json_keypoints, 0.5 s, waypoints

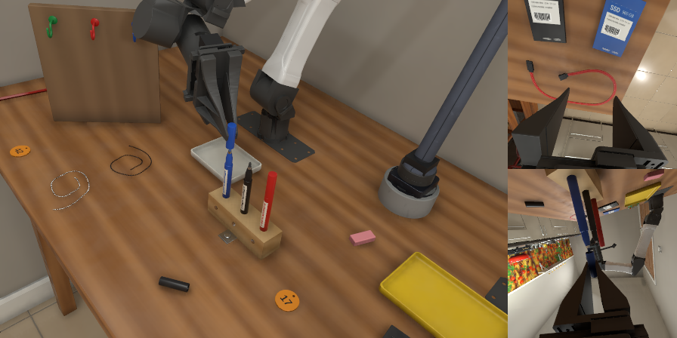R 295 -181 164, 26 94 -24, -96 27 3, 12. L 399 292 111, 5 -2 -100, 1 100 -2, 75. Camera 649 214 519, -57 -54 -62, -74 67 10
{"right": {"points": [264.5, -293.0, 192.5, 310.8, -185.0, 163.3, 280.1, -176.4, 164.1]}, "left": {"points": [392.5, 293.7, 230.8, 399.2, 339.1, 110.2, 398.3, 244.1, 111.8]}}

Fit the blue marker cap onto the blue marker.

{"right": {"points": [266.7, -294.9, 189.0, 307.7, -184.1, 165.5, 286.6, -178.3, 166.1]}, "left": {"points": [392.5, 293.6, 230.8, 399.3, 339.0, 110.2, 398.3, 244.0, 111.8]}}
